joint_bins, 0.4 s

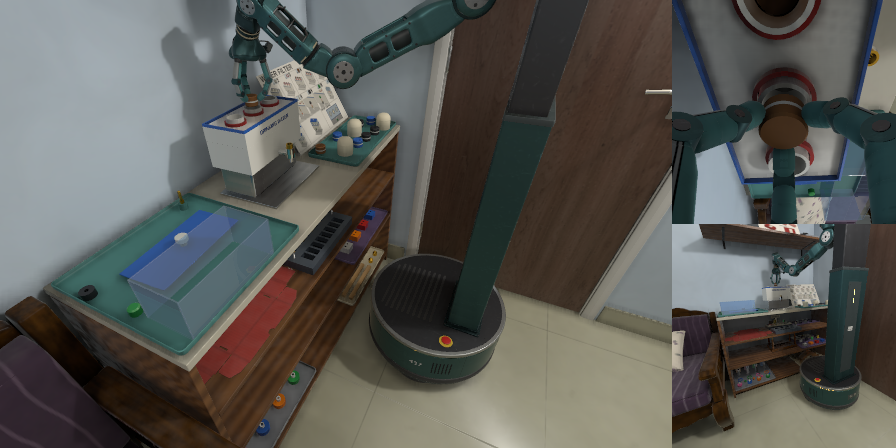R joints -27 56 79 -28 -107 -134, 599 227 1051, 0 14 -99, -85 52 7, 32, tips 0 -25 152, 21 12 152, -21 12 152. Torso joints 655. Base. Camera -75 1032 1362, 36 -71 -61, -90 -44 -2

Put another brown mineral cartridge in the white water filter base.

128 124 128 129 132 130 30 128 128 128 128 128 128 128 128 128 128 128 128 128
